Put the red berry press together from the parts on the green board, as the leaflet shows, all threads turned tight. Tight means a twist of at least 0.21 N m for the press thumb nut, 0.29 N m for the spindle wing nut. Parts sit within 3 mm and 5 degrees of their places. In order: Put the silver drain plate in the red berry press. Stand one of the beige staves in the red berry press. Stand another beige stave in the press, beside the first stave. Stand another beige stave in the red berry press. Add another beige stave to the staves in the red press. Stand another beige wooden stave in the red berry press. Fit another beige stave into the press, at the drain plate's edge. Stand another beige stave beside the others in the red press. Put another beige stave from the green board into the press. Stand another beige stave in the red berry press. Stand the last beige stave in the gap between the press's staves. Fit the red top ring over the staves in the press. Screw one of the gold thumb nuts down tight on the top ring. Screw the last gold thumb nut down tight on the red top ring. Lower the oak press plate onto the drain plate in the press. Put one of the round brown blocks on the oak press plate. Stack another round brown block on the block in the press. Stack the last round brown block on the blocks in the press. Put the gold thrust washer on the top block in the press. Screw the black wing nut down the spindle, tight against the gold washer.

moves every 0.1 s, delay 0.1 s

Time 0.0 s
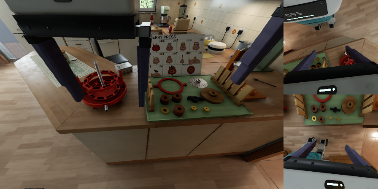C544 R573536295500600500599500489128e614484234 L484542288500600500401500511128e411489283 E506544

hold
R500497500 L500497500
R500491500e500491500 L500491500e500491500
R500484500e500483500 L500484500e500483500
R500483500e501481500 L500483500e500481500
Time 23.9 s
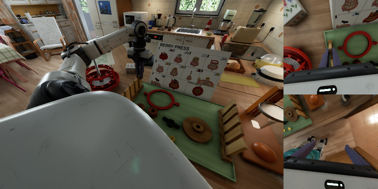C544 R593535205500600500553500415128e571488136 L499593384500600500589500454011e435545351 E558544

hold
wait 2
L500489500
L499480500
L495478502
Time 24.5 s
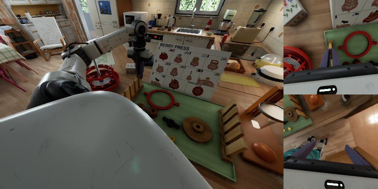C544 R593535205500600500553500415128e571488136 L499591384500600500589500454011e435546351 E558544

L488483504500501500500
L473492508500504500500
L460501511499506500500
L455499513500506500500
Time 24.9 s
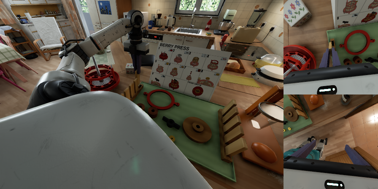C544 R593535205500600500553500415128e570487136 L493584386500600500588500452011e432541349 E558544

L457491513500506500500
L463478511500505500500
L469465509500504500500
L474455507500503501500e498486495
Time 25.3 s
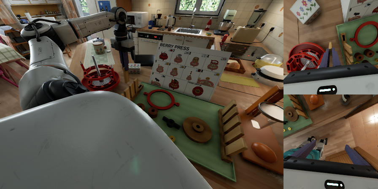C544 R593535205500600500553500415128e571488136 L475580392501600500583499444011e420525341 E558544

L478451506500503501500e503473494
L481450505500503501500e506459490
L481451506500503500500e509454486
L475459508500503500500e509458484
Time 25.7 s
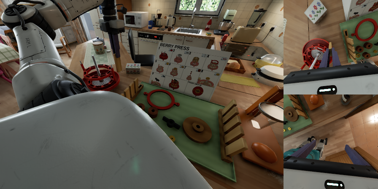C544 R593535205500600500553500415128e571488136 L465560395500600499580500440011e421514338 E558544

L469469510501504500500e509466485
L459482513501506500500e505477488
L451493515501507500500e500493495
L447501516500507501500
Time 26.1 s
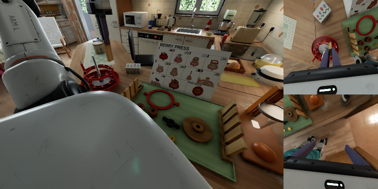C544 R593535205500600500553500415128e571488136 L451545399501600500576499435011e424499332 E558544

L447506516500507501500
L449508515500507501500
L453509513500507502500
L465510510500505502500
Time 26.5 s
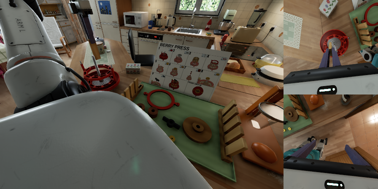C544 R593535205500600500553500415128e571488136 L429547406502600500569499427011e425502335 E558544

L478509507500503501500
L490506504
hold
hold
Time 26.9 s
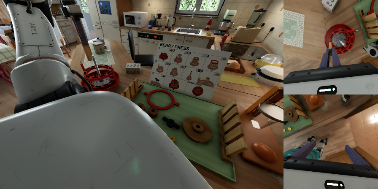C544 R593535205500600500553500415128e571488136 L418550409501600500565499424011e427506338 E558544

hold
L499510500
L499521500
L500525500
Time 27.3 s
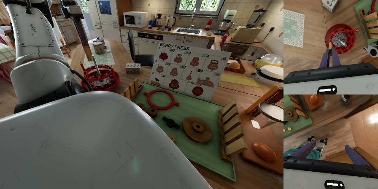C544 R593535205500600500553500415128e571488136 L417552409500600500565500424011e426506338 E558544

L501523500
L501520500
L500520500
L500528500
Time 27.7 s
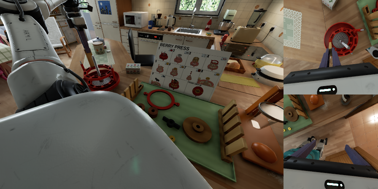C544 R593535205500600500553500415128e571488136 L418562409500600500565500424011e420511336 E558544

L500535500
L500533500
L500527500
L500520499
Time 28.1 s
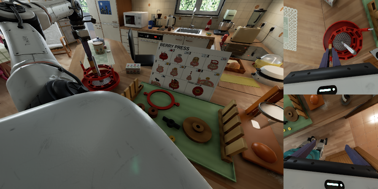C544 R593535205500600500553500415128e571488136 L418575409500600500565500424011e416515335 E558544

L500515499501500500510
L500508500501500500508
L500502500500500500500
L500500500
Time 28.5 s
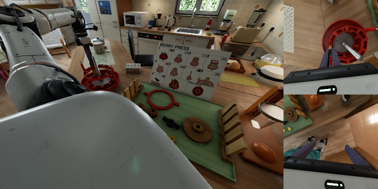C544 R593535205500600500553500415128e571488136 L418582409500600501565500424013e414517334 E558544

hold
hold
hold
hold
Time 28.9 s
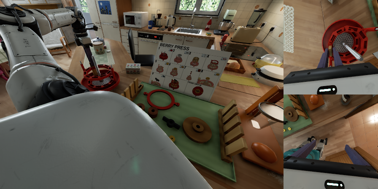C544 R593535205500600500553500415128e571488136 L418582409500600500565500424019e415517334 E558544

L500490500
L501481500
L505479500
L512483498500499500500
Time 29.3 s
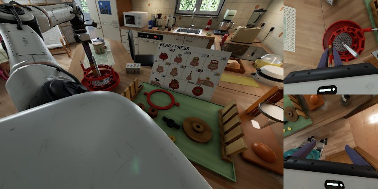C544 R593535205500600500553500415128e571488136 L418577409500600500565500424019e415516334 E558544

L526492496500496500500
L539501494500495500506
L547506491500494500500
L551507488500493500510e501500501
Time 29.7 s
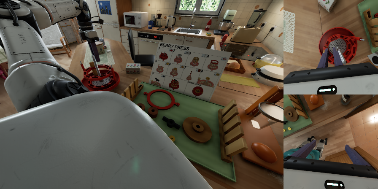C544 R593535205500600500553500415128e571487136 L431575407500600500569500428019e416513334 E558544

L551506485500493499500
L551506483500493499503
L550506481500492499500
L549506478499492499500
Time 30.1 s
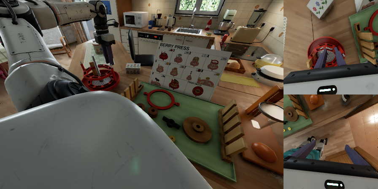C544 R593535205500600500553500415128e571487136 L453577400499600501577501436032e417512334 E558544

L547506475499493499500
L546506473500493499500
L545506471500493499500
L543507470499493499500
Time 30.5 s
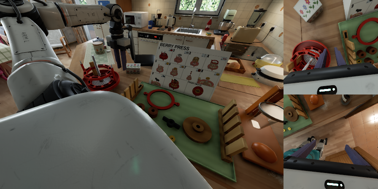C544 R593535205500600500553500415128e571487136 L474580389500600501583501445032e419512336 E558544

L539507470499493500500e509509511
L535507471499494500500
L526507477500495499500
L516506485500497499500
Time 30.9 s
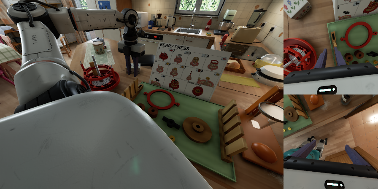C544 R593535205500600500553500415128e571487136 L490583376499600500588501453032e424515340 E558544

L508502493
hold
hold
L500500500
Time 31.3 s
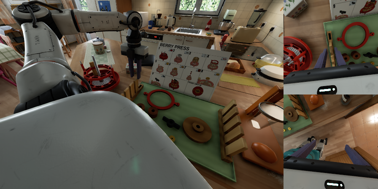C544 R593535205500600500553500415128e571487136 L493584373500600501589501454032e425515342 E558544

L500502500500500500497
L501509500
L501517500499500499500
L500520500499500499491
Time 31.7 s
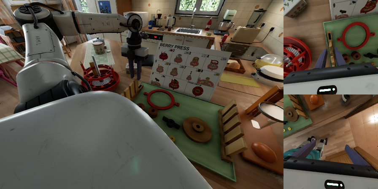C544 R593535205500600500553500415128e571488136 L493587373500600500589500454032e425516342 E558544

L500518500
L500510500
L500503499
hold
